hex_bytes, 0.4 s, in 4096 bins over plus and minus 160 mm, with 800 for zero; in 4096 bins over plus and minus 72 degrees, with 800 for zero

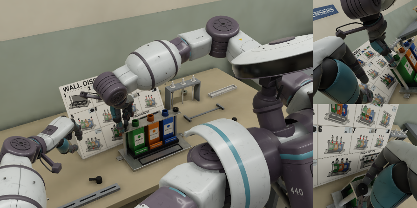R -136 715 1026, 1 100 0, 30 -1 95, 13, tips 20 36 153, 23 83 155, 9 56 80. L -273 657 853, 19 81 56, -27 59 -77, 4, tips 21 -41 153, 24 -76 155, 8 -54 93. Base. Camera 1671, -1 52 85, 100 2 0

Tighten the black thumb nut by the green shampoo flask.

8048257F47F980930DE258008008008008008008007FA818800800800800800800F69800800800800800800800800800800800800
